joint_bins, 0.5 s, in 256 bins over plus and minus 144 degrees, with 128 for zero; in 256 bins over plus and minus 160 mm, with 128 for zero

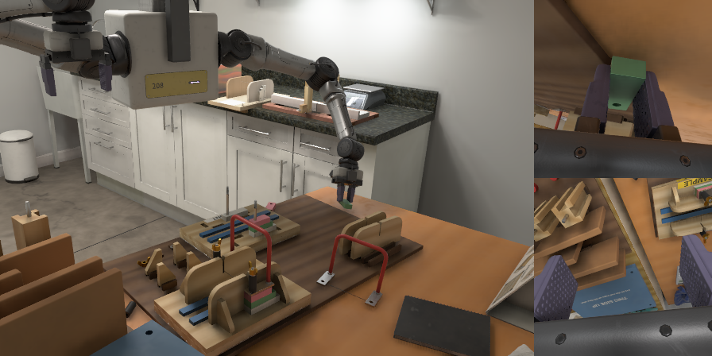R joints 134 64 -119 103 -70 97 -145, 466 -399 519, 0 0 -100, 0 100 0, 94. L joints 24 76 -69 92 105 -26 -35, 383 471 41, 32 -38 -87, 50 85 -19, 24. Torso joints 572. Base. Camera 1436 -668 698, -74 56 -36, 60 80 3

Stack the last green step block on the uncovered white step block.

128 128 128 128 128 128 128 255 133 130 127 145 106 120 146 0 128 128 128 128
